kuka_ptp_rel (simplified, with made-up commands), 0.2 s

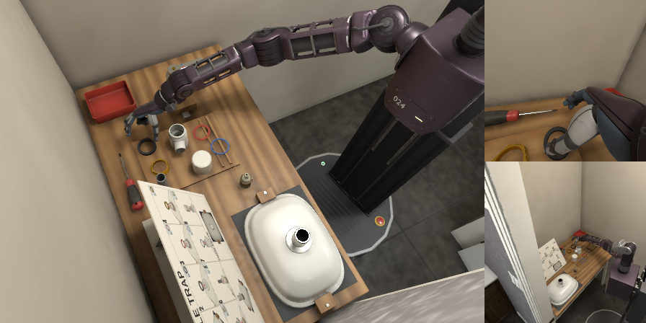R joints 45 49 -40 46 60 -28 48, 636 -471 77, 46 34 -82, 65 -76 5, 69, tips 13 0 105, 20 80 105, 5 83 105, -8 34 55, -18 33 50. Torso joints 699. Camera 791 102 1021, -32 -31 -90, -77 63 6

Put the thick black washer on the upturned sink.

PTP_REL {A1 0.91, A2 -3.58, A3 0.40, A4 -7.24, A5 4.58, A6 2.95, A7 -7.58}
GRIP(72.8)
SET_index({index_x 0.0, index_y 1.1, index_z 0.0})
SET_middle({middle_x 0.0, middle_y -1.4, middle_z 0.0})
SET_ring({ring_x 0.0, ring_y 0.0, ring_z 1.3})
SET_little({little_x -0.2, little_y -0.3, little_z 1.2})
